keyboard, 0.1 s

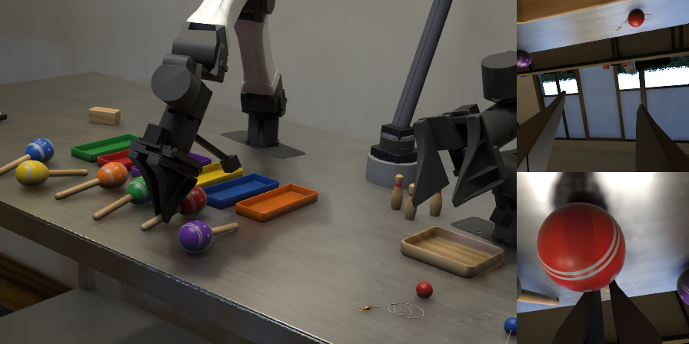R -112 463 1214, -30 87 -39, 79 0 -61, 11. L 267 374 1095, -75 30 -59, 50 -32 -80, 75. Camera 479, 2 30 95, 100 -6 0

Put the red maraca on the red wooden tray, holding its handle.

R> r1 x10
